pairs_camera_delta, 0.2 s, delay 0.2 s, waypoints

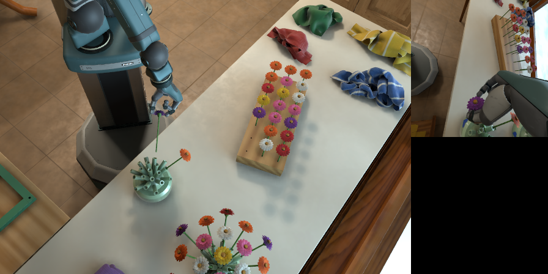R -146 -81 1197, -47 67 57, 84 14 53, 24, tips 15 19 124, 15 72 125, 7 43 67. Base. Camera 1177, 3 -50 -87

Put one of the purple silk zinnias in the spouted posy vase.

position x=-77 y=+7 z=+9 rotation rx=+7.6 ry=-21.2 rz=-14.9 grip=-15 thumb thumb_x=+0 thumb_y=+4 thumb_z=-1 index index_x=+1 index_y=-4 index_z=-1 middle middle_x=+0 middle_y=+0 middle_z=+0
